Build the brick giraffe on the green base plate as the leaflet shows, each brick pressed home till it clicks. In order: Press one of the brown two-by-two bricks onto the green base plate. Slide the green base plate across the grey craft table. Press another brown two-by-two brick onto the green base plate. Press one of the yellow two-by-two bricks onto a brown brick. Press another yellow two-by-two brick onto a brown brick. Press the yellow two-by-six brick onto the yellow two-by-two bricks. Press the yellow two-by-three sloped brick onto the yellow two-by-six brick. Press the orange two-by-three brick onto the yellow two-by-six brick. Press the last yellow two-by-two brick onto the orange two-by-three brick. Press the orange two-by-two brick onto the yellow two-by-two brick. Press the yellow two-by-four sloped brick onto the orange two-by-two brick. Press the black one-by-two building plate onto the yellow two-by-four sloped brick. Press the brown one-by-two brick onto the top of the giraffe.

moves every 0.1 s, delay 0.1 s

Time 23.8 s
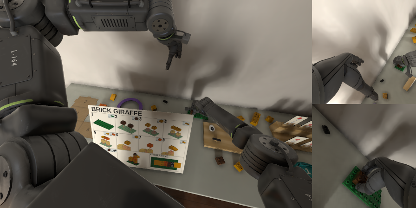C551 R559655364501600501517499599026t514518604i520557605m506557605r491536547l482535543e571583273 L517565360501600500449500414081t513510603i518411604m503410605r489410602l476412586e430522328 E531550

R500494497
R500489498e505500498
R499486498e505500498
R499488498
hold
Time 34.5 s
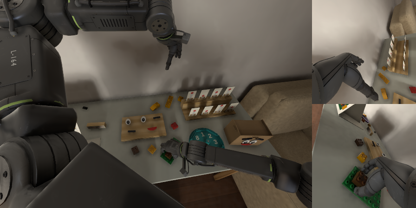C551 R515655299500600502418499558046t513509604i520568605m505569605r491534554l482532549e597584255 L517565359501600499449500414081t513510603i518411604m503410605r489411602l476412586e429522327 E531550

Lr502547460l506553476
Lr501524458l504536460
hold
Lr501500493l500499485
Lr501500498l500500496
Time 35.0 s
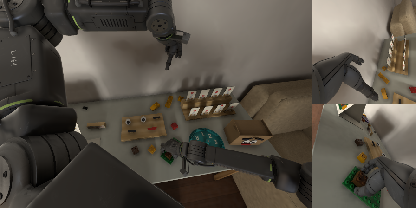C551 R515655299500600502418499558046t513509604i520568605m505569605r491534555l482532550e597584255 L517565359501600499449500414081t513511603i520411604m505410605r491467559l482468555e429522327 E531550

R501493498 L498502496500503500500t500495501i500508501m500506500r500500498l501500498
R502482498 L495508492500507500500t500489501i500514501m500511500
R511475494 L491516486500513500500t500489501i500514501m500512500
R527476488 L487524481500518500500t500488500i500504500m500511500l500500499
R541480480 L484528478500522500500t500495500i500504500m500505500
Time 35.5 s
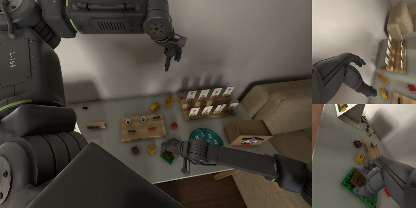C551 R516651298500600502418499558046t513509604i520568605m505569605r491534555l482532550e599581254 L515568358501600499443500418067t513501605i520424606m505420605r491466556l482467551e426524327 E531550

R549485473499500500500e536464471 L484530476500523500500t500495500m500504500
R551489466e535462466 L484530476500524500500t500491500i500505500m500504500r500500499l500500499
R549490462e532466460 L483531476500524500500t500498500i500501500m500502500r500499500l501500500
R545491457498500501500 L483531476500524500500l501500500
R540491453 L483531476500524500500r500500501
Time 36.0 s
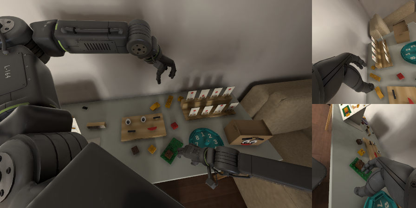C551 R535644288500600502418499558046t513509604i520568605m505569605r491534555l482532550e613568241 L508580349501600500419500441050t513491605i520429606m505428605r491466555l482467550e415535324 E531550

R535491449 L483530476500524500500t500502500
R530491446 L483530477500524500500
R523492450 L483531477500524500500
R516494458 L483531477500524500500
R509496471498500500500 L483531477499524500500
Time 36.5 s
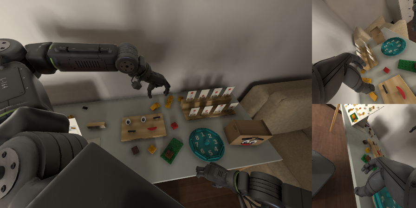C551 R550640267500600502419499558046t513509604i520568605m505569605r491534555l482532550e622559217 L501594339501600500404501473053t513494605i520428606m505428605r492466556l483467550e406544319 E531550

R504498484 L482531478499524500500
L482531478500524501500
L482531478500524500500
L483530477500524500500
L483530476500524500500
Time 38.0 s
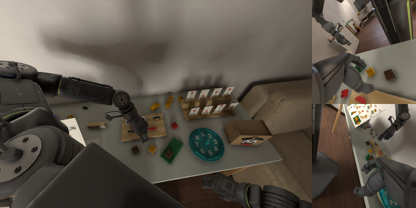C551 R553639260499600500419500558046t513509604i520568605m505569605r491534555l482532550e623557210 L479634311500600500429500571053t513494605i520428606m505428605r492466556l483467550e402555316 E531550

L485530480500520500500
L489529486500515500500
L494523492
L497514496500504500500
hold
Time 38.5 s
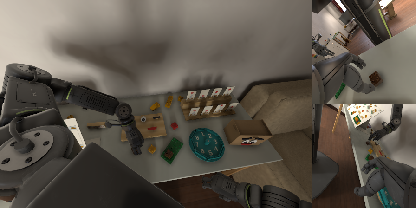C551 R553639260500600500419500558046t513509604i520568605m505569605r491534555l482532550e623556211 L474647304500600500450500587053t513494605i520428606m505428605r492466556l483467550e406559319 E531550

hold
L500499499
hold
hold
hold
hold
L500499499
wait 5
L497508500501499500500t500495500i500504500m500505500
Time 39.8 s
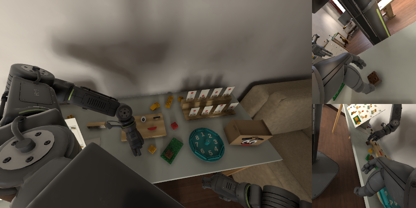C551 R553639260499600500419500558046t513509604i520568605m505569605r491534555l482532550e623556211 L473648304500600500451500587053t513494605i520428606m505428605r492466556l483467550e407560319 E531550

L495516501
L495522501i500504500m500505500
L497521501t500496500i500504500m500505500
L499515500t500496500i500505500m500505500
Lt500496500i500505500m500505500
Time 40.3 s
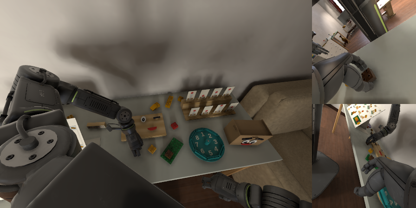C551 R553639260500600500419500558046t513509604i520568605m505569605r491534555l482532550e623556211 L472655305500600500450500587042t513488605i520433606m505434605r492466556l483467550e408562320 E531550

Lt500496500i500506500m500505500
Lt500496500i500506500m500505500
Lt500496500i500506500m500505500
Lt500496500i500506500m500505500
Lt499500500i500504500m500503500
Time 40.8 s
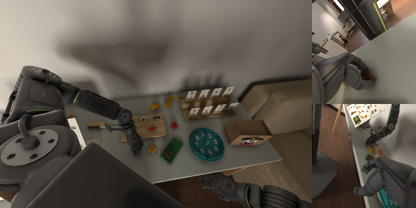C551 R553639260499600500419500558046t513509604i520568605m505569605r491534555l482532550e623556211 L472656305500600500450500587030t513484605i520441606m505441606r492466556l483467550e409563321 E531550

Lt500491498i500504498m500504498r500500499l500500499
Lt501481495i499508497m500507497r500500497l500500498
Lt503473492i499510497m500510496
Lt503476493l500500498
Lt503476493i498512497m499512496r500500498l501500498
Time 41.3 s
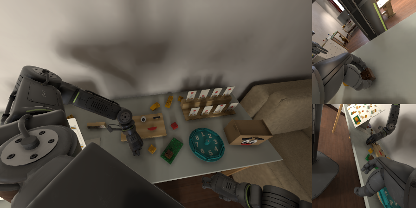C551 R553639260499600500419500558046t513509604i520568605m505569605r491534555l482532550e623556211 L472656305500600500450500587026t513482604i520443605m506443605r492467553l482467548e409563321 E531550

Li498513496r500500498
Lr500500498l501500498
hold
Lr500500498l500500498
L500492499
L500480499
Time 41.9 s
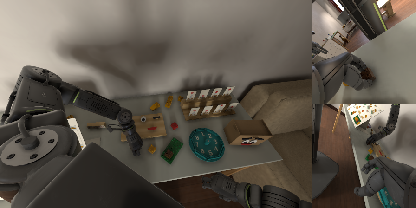C551 R553639260499600500419500558046t513509604i520568605m505569605r491534555l482532550e623556211 L472656305500600500450500587026t513482604i520443605m505443605r492467551l483467545e409563321 E531550

L508468500500498500500i499512497m500511496r500499498l500499499
L522460501500495500500
L539466503500492500500
L553480505501490500500
L562494506501488500500
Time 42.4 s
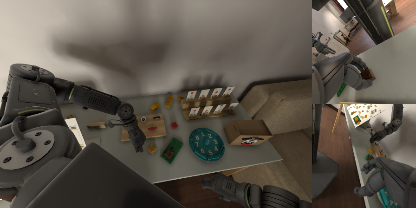C551 R553639260500600500419500558046t513509604i520568605m505569605r491534555l482532550e624556211 L478645306500600501446499584026t513482604i520443605m505443605r492466548l482466544e408560320 E531550

L566501507501487499500
L567504506501486499500
L568505506501486498500e557510524
L567506505501487498500e559507521
L565508506501487498500
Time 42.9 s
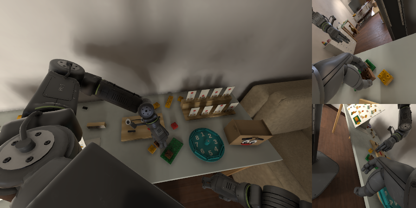C551 R553639260500600500419500558046t513509604i520568605m505569605r491534555l482532550e623556210 L505644308499600502432498573026t513482604i520443605m505443605r492466548l482466544e428563332 E531550

L554513505501489498500
L535521503
L517521501501496499500
L505515500
hold
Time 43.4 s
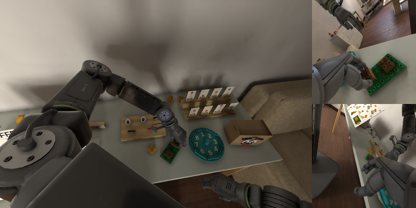C551 R552639260499600500419500558046t513509604i520568605m505569605r491534555l482532550e623556210 L525650310500600502422499563026t513482604i520443605m505443605r492466548l482466544e446568336 E531550

hold
hold
hold
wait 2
L499502500499500500500
L499504502498499499500
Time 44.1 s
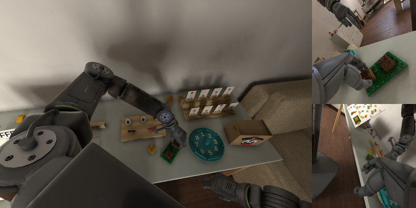C551 R552639260499600500419500558046t513509604i520568605m505569605r491534555l482532550e623556210 L526652310501600503422499563026t513482604i520443605m505443605r492466548l482466544e447569336 E531550

L499504502
hold
L499502500499500500500
L500502499
L500503499
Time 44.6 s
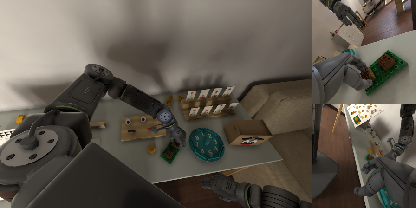C551 R552639260499600500419500558046t513509604i520568605m505569605r491534555l482532550e623556210 L526653311501600501421501562026t513482604i520443605m505443605r492466548l482466544e446570335 E531550

L500502499
hold
hold
L499503499
L499504499
L499506499
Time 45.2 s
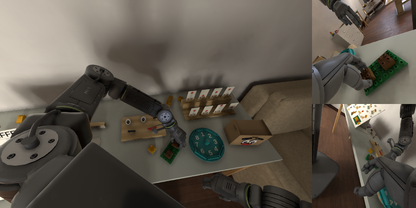C551 R552639260499600500419500558046t513509604i520568605m505569605r491534555l482532550e623556211 L526654311501600500421501562026t513482604i520443605m505443605r492466548l482466544e446571335 E531550

L499507499
L500508499
L500508500
hold
hold
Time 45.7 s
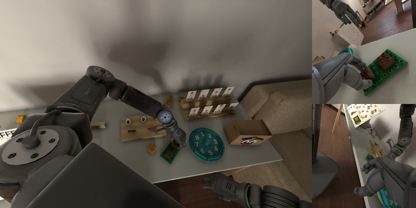C551 R553639260500600500419500558046t513509604i520568605m505569605r491534555l482532550e623556211 L526655311501600500421501562026t513482604i520444605m505444605r492466548l482466544e447572335 E531550

hold
L499502499t501481495i499509497m500508497r500499499l500499499
L499499499t500493499i499503499m500503499r500499500l500500499
Lt500501500i500499500m500499500r500501500l500500501
Lt500501500i500499500m500499500r500501500l500501501
Lt500502500i500498500m500498500
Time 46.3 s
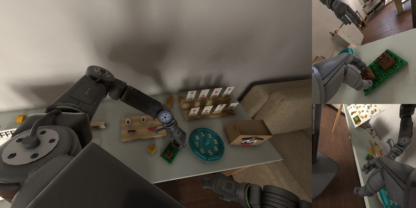C551 R553639260499600500419500558046t513509604i520568605m505569605r491534555l482532550e623556211 L526655311501600500422501562028t513483605i520443605m505443605r492466548l482466543e447572335 E531550

Lt500502500i500498500m500498500
Lt500505500i500493500m500494500r500500501l500500501
Lt500507500i500490500m500491500r500500503l501501502
Lt500504500i500492500m500492500r500501503l501501504
Lr500500505
Ll500500503
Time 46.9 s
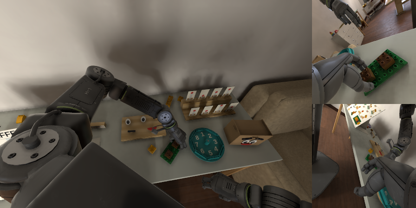C551 R552639260499600500419500558046t513509604i520568605m505569605r491534555l482532550e623556210 L526655311501600500422501562045t513490605i520433605m506434605r492467550l482467546e446572335 E531550

Ll500500502
L499492499t500504500i500496500m500495500r500500502
L499480499l500500501
L491468498e487479503
L477461496e474472501
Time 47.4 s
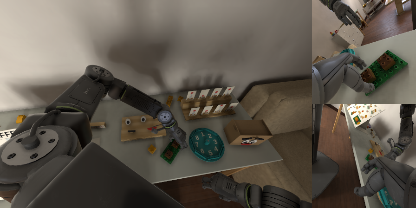C551 R552639260499600500419500558046t513509604i520568605m505569605r491534555l482532550e623556210 L526653311501600500422501562052t513493605i520429605m506428605r492467555l482468549e446571335 E531550

L461468492500501501500e460475496
L447483490
L439497488500502501500
L436505488
L444511489
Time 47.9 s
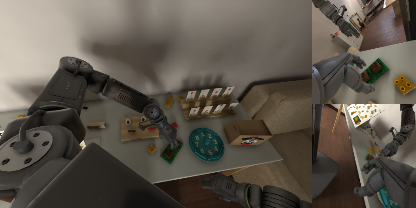C551 R552639260499600500419500558046t513509604i520568605m505569605r491534555l482532550e623556210 L510642308501600501422500563054t513494605i520428605m506427605r492467555l482467550e429562333 E531550

L460517491
L478517494499501501500
L490511497
L497505499
hold
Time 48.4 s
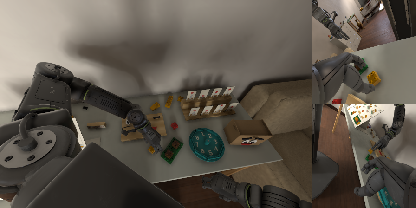C551 R553639260499600500419500558046t513509604i520568605m505569605r491534555l482532550e623556211 L494648306500600500423500564054t513494605i520428605m506427605r492467555l482467550e417563326 E531550

hold
hold
L500508500t500497500i500503500m500503500
L500516500t500495500i500505500m500505500
L500521500501499500500t500495500i500505500
L500520500t499495500i500505500m500505500e509507504
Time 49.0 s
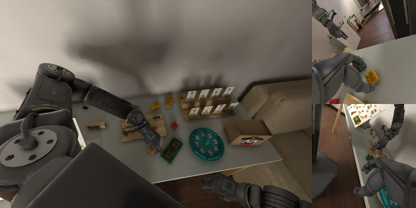C551 R553639260499600500419500558046t513509604i520568605m505569605r491534555l482532550e623556211 L494651306500600500423500564050t513492605i520430605m506429605r492467555l482467550e418565327 E531550

L499514499t499496500i500505500m500505500
Lt500496500i500505500m500505500
Lt500496500i500505500m500505500
Lt500496500i500505500m500505500
Lt500496500i500505500m500505500
